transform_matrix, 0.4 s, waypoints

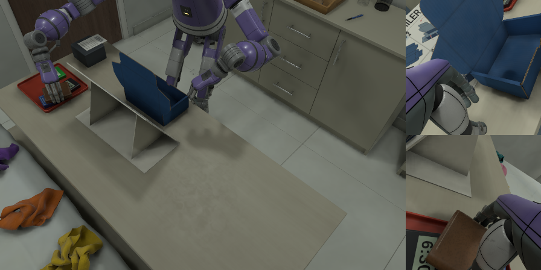R 602 -352 40, 0 0 -100, 67 75 0, 96, tips 15 -10 123, 21 103 125, 4 105 125, -12 106 122. L 481 261 137, 1 0 -100, -58 81 0, 32, tips 15 -23 124, 21 -70 125, 4 -71 125, -13 -71 122. Base. Camera 1415 625 1121, -60 -22 -77, -38 92 3
right matrix: -0.746 0.666 0.003 0.602 0.666 0.746 0.000 -0.352 -0.002 0.003 -1.000 0.040; gripper: 0.096; thumb: 0.015 -0.010 0.123; index: 0.021 0.103 0.125; middle: 0.004 0.105 0.125; ring: -0.012 0.106 0.122
left matrix: -0.815 -0.580 0.007 0.481 -0.580 0.815 -0.001 0.261 -0.005 -0.005 -1.000 0.137; gripper: 0.032; thumb: 0.015 -0.023 0.124; index: 0.021 -0.070 0.125; middle: 0.004 -0.071 0.125; ring: -0.013 -0.071 0.122
base: 0.000 0.000 0.000

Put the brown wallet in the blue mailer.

right gripper: 0.088; thumb: 0.015 -0.005 0.124; index: 0.021 0.101 0.125; middle: 0.004 0.096 0.125; ring: -0.012 0.099 0.122
left index: 0.020 -0.070 0.125
